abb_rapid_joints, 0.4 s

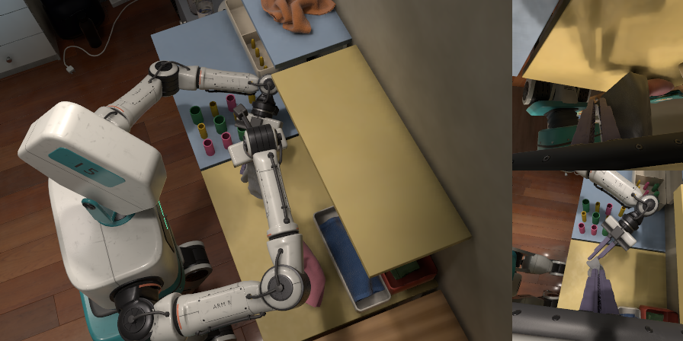R joints 105 15 -78 93 109 -80 -8, 406 87 294, 1 41 -91, 100 0 1, 2. L joints 61 44 -70 73 -51 99 -103, 390 160 87, -56 -66 -50, 76 -65 0, 11. Torso joints 302. Base. Camera 267 -600 1515, 9 46 -88, 93 -35 -9
T_ROB_R: MoveAbsJ [105.2,15.0,-78.4,93.1,109.2,-80.2,-8.2], vmax, fine, tool0;
T_ROB_R: g_MoveTo 1.8;
T_ROB_L: MoveAbsJ [61.2,44.0,-69.9,72.7,-51.3,98.9,-103.0], vmax, fine, tool0;
T_ROB_L: g_MoveTo 10.6;
Set_torso [302.4];
Set_base [0.0,0.0,0.0];

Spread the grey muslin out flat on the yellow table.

T_ROB_R: MoveAbsJ [105.2,15.1,-78.4,93.1,109.2,-80.2,-8.2], vmax, fine, tool0;
T_ROB_R: g_MoveTo 0.3;
T_ROB_L: g_MoveTo 0.0;
Set_base [0.2,0.0,0.0];
